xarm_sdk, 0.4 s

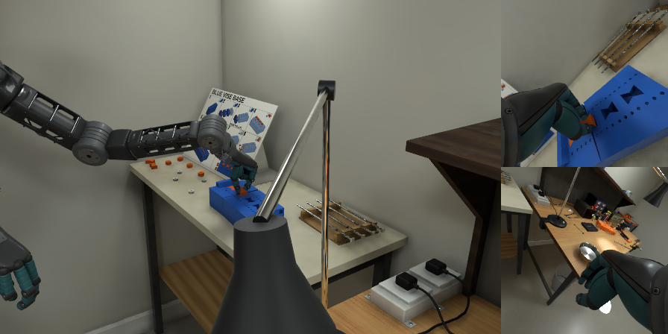R 487 -89 126, 1 3 -100, 100 -6 1, 18, tips 15 30 124, 23 63 126, 6 63 126, -10 41 66. L 598 592 76, -17 12 -98, -58 -81 0, 0, tips 15 -36 124, 16 -56 125, 7 -45 63, -10 -42 56. Base. Camera 1098 -532 595, -36 87 -34, 92 39 0
right.set_servo_cartesian([486.8, -88.6, 126.2, 179.7, -1.9, 86.9])
right.set_gripper_position(157)
right.move_thumb(15.0, 30.5, 124.3)
right.move_index(23.5, 63.4, 125.9)
right.move_middle(5.9, 63.1, 125.6)
right.move_ring(-10.2, 40.5, 66.3)
left.set_servo_cartesian([597.8, 592.0, 75.6, 179.9, 12.0, -35.5])
left.set_gripper_position(0)
left.move_thumb(14.6, -36.2, 123.8)
left.move_index(16.1, -55.7, 125.3)
left.move_middle(6.9, -44.6, 62.6)
left.move_ring(-9.9, -42.5, 55.8)
base.move(0.0, 0.0, 0.0)

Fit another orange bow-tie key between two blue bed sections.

right.set_servo_cartesian([486.7, -88.6, 126.2, 179.7, -1.9, 86.9])
right.set_gripper_position(154)
right.move_thumb(15.1, 30.7, 124.7)
right.move_index(23.5, 63.3, 125.9)
right.move_middle(5.9, 63.0, 125.7)
right.move_ring(-10.2, 40.5, 65.6)
left.set_servo_cartesian([595.6, 593.2, 74.6, 183.8, 12.5, -33.4])
left.move_thumb(18.0, -58.2, 115.4)
left.move_index(20.2, -34.5, 115.7)
left.move_middle(6.8, -44.6, 62.4)
left.move_ring(-9.9, -42.5, 55.7)
base.move(0.1, 0.2, 0.0)
